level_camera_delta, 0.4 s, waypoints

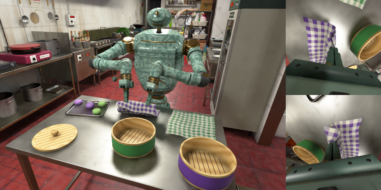R -94 457 918, 3 91 -41, 26 39 88, 2. L 36 459 883, -23 92 -32, -26 -38 -89, 2. Base. Camera 554, 1 42 91, 100 -1 0

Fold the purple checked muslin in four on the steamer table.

R499497492533500490503 L496498492533500490498 B500500500
